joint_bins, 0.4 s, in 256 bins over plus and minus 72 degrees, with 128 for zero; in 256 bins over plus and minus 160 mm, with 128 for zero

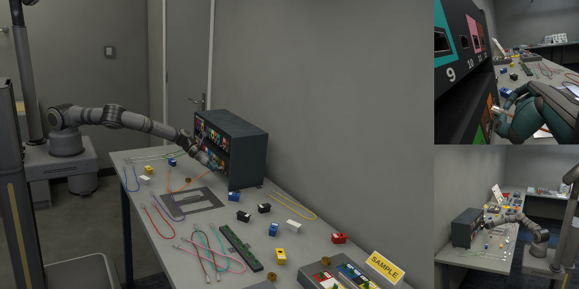R joints -127 -77 -125 68 47 -61 -12, 634 -351 74, 73 -29 -62, -34 -94 3, 2, tips 16 28 90, 16 47 92, 6 38 52. Torso joints 588. Base. Camera 16 -1530 706, 42 83 -36, 90 -44 5

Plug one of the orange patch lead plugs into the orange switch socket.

129 130 131 125 138 131 108 0 128 129 128 128 128 128 128 128 128 128 128 128 128
